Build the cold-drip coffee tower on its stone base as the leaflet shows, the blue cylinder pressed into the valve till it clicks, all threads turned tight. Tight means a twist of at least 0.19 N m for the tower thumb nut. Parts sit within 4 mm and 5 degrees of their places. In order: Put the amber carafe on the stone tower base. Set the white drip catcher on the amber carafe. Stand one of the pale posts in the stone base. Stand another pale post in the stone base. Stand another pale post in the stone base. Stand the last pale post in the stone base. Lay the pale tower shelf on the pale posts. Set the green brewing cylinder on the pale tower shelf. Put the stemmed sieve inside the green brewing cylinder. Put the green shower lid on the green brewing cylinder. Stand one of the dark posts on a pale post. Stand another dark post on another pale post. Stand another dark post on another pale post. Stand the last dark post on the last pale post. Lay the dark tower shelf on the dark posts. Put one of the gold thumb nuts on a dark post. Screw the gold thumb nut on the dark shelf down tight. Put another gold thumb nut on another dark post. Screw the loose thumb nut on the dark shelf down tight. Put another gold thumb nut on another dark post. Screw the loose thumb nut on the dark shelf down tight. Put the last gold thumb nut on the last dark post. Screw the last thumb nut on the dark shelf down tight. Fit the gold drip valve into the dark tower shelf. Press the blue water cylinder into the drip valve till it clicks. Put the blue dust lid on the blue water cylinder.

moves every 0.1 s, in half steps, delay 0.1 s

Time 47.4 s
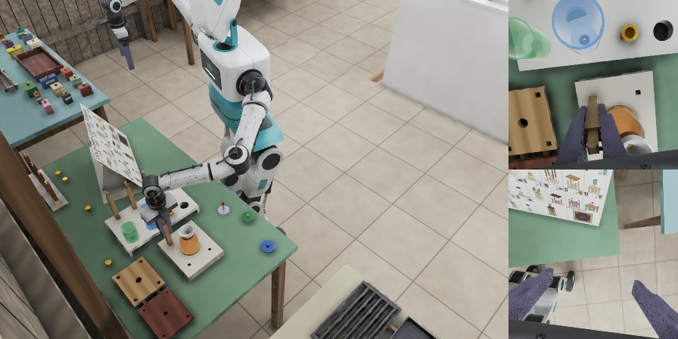C546 R351744666500600500453500588128e401678723 L411820479500600500573500568017e482743500

L500504500500500500515
hold
hold
hold
L500496500
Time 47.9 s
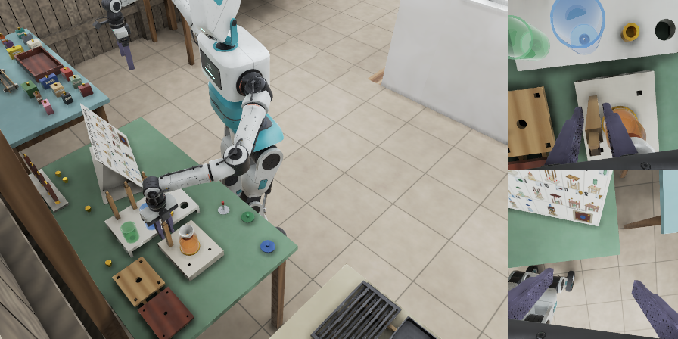C546 R351744666500600500453500588128e401678723 L411821479500600500573500568032e482743500

L500474500
L500446502
L498424504
L493412511
L484414531
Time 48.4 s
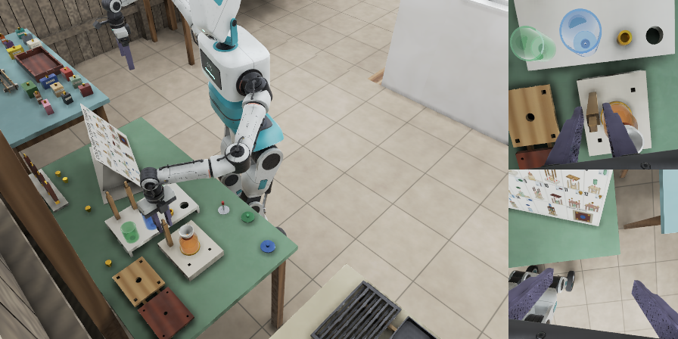C546 R351744666500600500453500588128e401678723 L410808480500600500573500568032e483740499

L474426552500502500503e480472500
L462448577e469480506
L452468597e455492513
L448482606500502498500e448496518
L445488608
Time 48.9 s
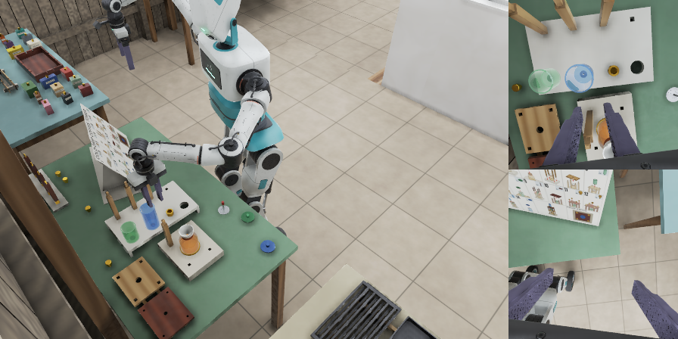C546 R351744666500600500453500588128e401677723 L399792503500600499574500567035e474734501

L445490608
L445492608502502500500
L446492604
L450492596500502500503
L462492575
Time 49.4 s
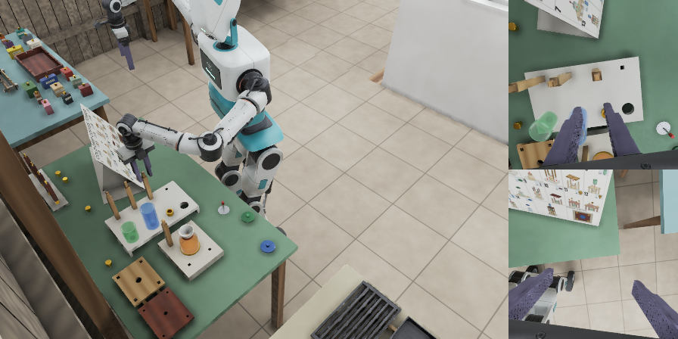C546 R351744666500600500453500588128e401677723 L386790529500600500575500567035e459735509

L476494550
L488498525
hold
hold
hold
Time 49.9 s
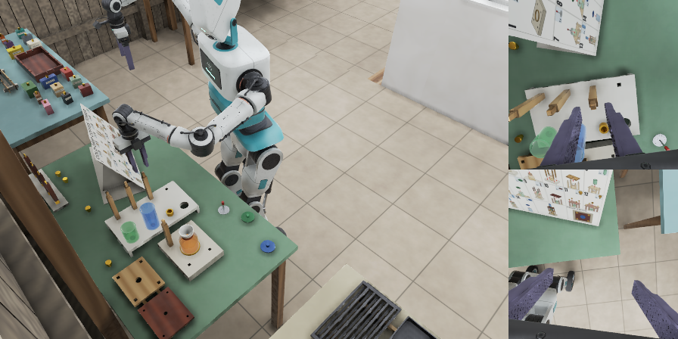C546 R351744666500600500453500588128e401677723 L381789538500600499575500566038e451734515

hold
hold
L500524500
L500548500
L500568500e508524499
L500576500
